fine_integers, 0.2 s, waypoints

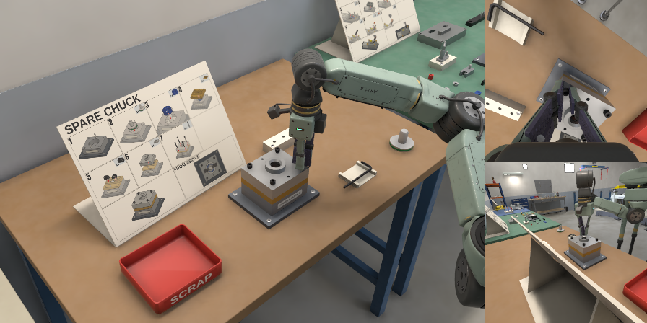R 707 5 117, 0 0 -100, -50 87 0, 10. Base. Camera 81 730 880, 59 -51 -63, -66 -75 -1
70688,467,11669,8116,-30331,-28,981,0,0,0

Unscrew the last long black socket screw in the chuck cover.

70688,467,11669,21347,-23057,-33,0,0,40,-1
